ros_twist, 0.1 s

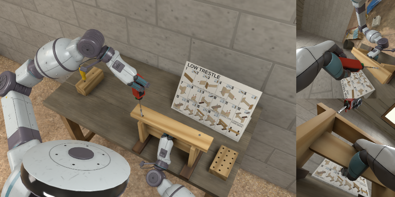R 660 1 100, 98 5 -20, 20 0 98, 22, tips 22 30 149, 30 79 150, 6 65 151. L 590 138 451, 49 -22 -84, 30 95 -7, 35, tips 21 -27 153, 30 -83 155, 5 -83 155. Base. Camera 7 -301 1222, 53 36 -77, 52 -85 -4

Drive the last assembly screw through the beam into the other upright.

right_twist: {linear: {x: 0.000, y: 0.000, z: 0.000}, angular: {x: 0.00, y: 0.00, z: 0.00}}
right_gripper: {position: 0.007}
right_thumb: {thumb_x: 0.000, thumb_y: 0.000, thumb_z: 0.000}
right_index: {index_x: 0.000, index_y: 0.000, index_z: 0.000}
right_middle: {middle_x: 0.000, middle_y: 0.000, middle_z: 0.000}
left_twist: {linear: {x: 0.006, y: -0.005, z: -0.026}, angular: {x: 0.00, y: 0.00, z: 0.00}}
left_gripper: {position: 0.020}
left_thumb: {thumb_x: 0.000, thumb_y: 0.000, thumb_z: 0.000}
left_index: {index_x: 0.000, index_y: 0.000, index_z: 0.000}
left_middle: {middle_x: 0.000, middle_y: 0.000, middle_z: 0.000}
cmd_vel: {linear: {x: 0.000, y: 0.000}, angular: {z: 0.00}}
